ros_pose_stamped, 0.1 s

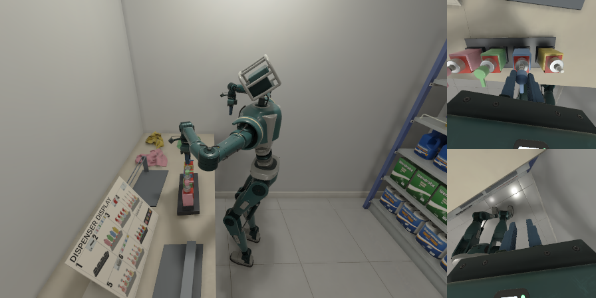R 333 -333 281, 0 0 -100, 18 -98 0, 22. L 341 334 213, 0 0 -100, 27 -96 0, 23. Base. Camera -207 1205 883, 31 -81 -50, -93 -38 4
right_pose: {position: {x: 0.3326, y: -0.3330, z: 0.2814}, orientation: {x: -0.996, y: -0.090, z: -0.002, w: 0.002}}
right_gripper: {position: 0.0215}
left_pose: {position: {x: 0.3413, y: 0.3344, z: 0.2126}, orientation: {x: -0.990, y: -0.138, z: 0.001, w: 0.001}}
left_gripper: {position: 0.0226}
base: {forward: 0.0000, left: 0.0000, turn_left: 0.000}

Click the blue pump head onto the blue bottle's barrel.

right_pose: {position: {x: 0.3325, y: -0.3329, z: 0.2814}, orientation: {x: -0.996, y: -0.090, z: -0.002, w: 0.001}}
left_pose: {position: {x: 0.3441, y: 0.3356, z: 0.2102}, orientation: {x: -0.991, y: -0.136, z: -0.002, w: 0.000}}
left_gripper: {position: 0.0144}
